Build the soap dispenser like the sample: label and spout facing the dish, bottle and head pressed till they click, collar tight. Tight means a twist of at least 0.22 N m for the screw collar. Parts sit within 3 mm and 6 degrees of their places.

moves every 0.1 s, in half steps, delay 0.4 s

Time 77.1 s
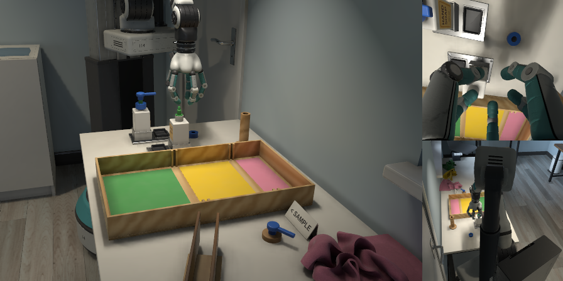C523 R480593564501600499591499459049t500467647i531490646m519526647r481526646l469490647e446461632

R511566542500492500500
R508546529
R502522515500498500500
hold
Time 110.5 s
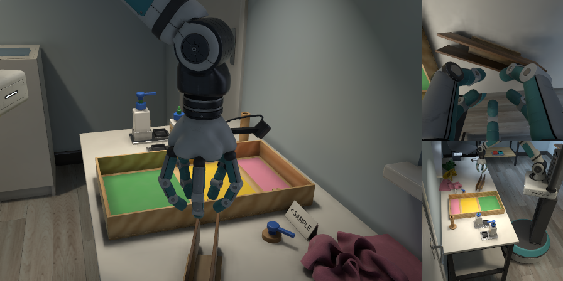C523 R497583391500600500437500422045t500469646i529490646m518525646r482525647l470491646e413467422

B505493503
hold
hold
hold
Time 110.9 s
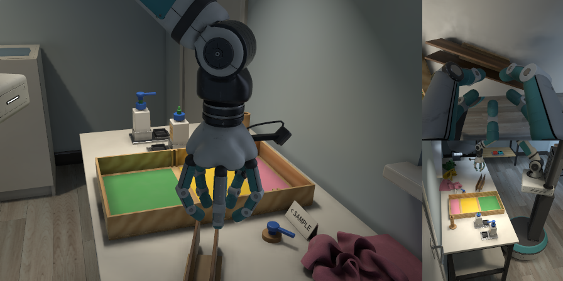C523 R503583385500600500439500421045t500469646i529490646m518525646r482525647l470491646e420467413

hold
hold
R511510516500474500500
R522524537500444500500
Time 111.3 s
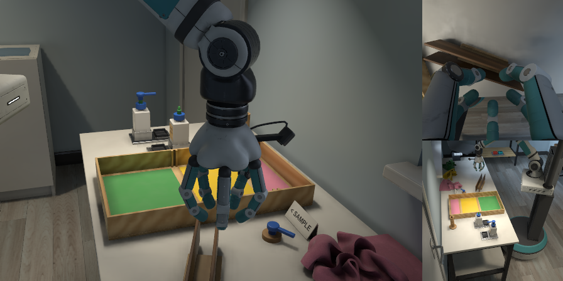C523 R504583385500600500439500421045t500469646i529490646m518525646r482525647l470491646e421467412

R531534552500418500500
R535538557500402500500
R538538557500394500500
R534538555500392500500
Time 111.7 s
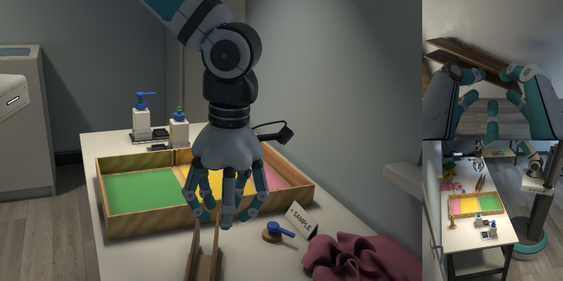C523 R506585387500600500450500413045t500469646i529490646m518525646r482525647l470491646e422468412

R533536553501392498500
R533536553501394498500
R532534551500394500500
R532534551500392500500
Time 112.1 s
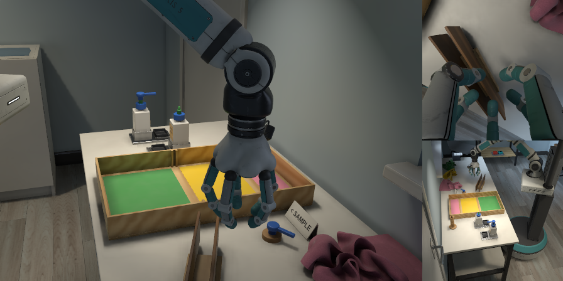C523 R514593399500600499521499402045t500469646i529490646m518525646r482525647l470491646e429474417

R534536552500392500500
R534538552500394500500
R536540556500394500500
R534542555503396499500
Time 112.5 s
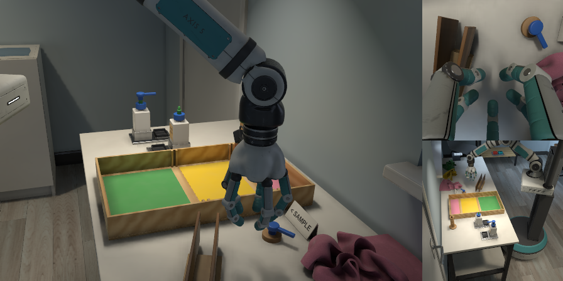C523 R520600410500600499579500438045t500469646i529490646m518525646r482525647l470491646e435482421

R528542546501414498500
R521536534501436498500
R510518518500464500500
R502504504
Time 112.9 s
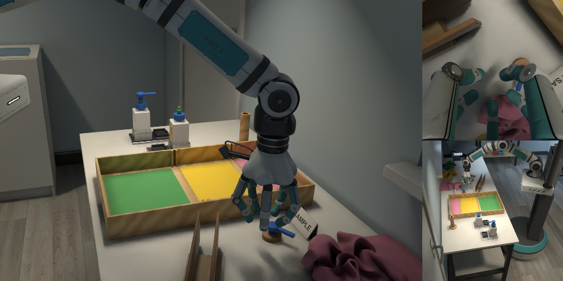C523 R528609421500600499599500513046t500469646i529490646m518525646r482525647l470491646e441492427

hold
R497498498
R498498499501494498500
R501498506501456498500
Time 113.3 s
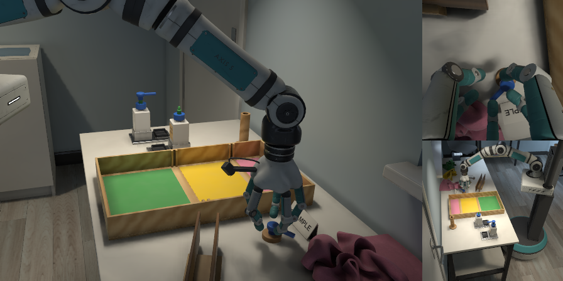C523 R533617429500600500581501559046t500469646i529490646m518525646r482525647l470491646e445501430

R504498512500414500500
R505498515500394500500
R503498514500392500500
R501498513500392500500
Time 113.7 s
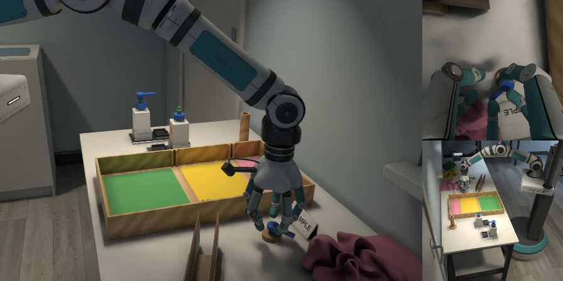C523 R533617429500600500580500560046t500469646i529490646m518525646r482525647l470491646e445501430

R504498512500392500500
R506496513501392498500
R505496515501400498500
R501498510500438500500
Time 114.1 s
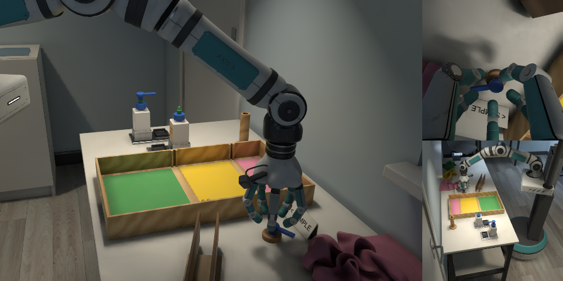C523 R534617433500600500511500599046t500469646i529490646m518525646r482525647l470491646e446503432

R499498502500478500500
hold
hold
R497498498500500500500
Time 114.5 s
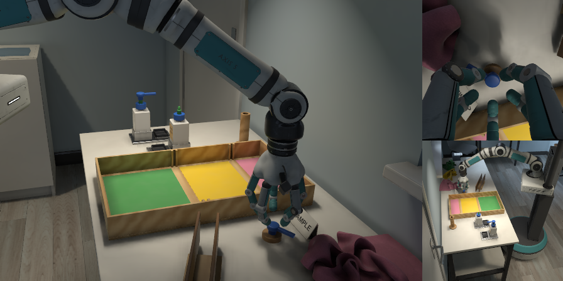C523 R536616435500600500446500584046t500469646i529490646m518525646r482525647l470491646e446504433

hold
R498498499500522500500t500503500i498501500m498498500r502497500l503500500
R498498499500562500500t500502499i497501499m498497499r502497499l504501499
R498504499500566500500t500509497i488504495m492489495r508489495l513504495
R498518499500536500500t500501500i499500500m499499500r500499500l501500500
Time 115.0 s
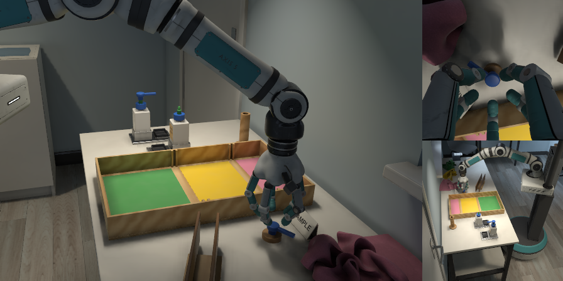C523 R536616436500600500438500579046t500469646i529490646m518525646r482525647l470491646e446504433

R498526499t500503499i496502498m497496498r503496498l505501498
R498526499t500509496i488504495m493490494r508489494l512504494
R498520499t500498501i502499501m501501501r499501501l498500501
R497516498t500504499i494502498m496494498r504494498l506502498
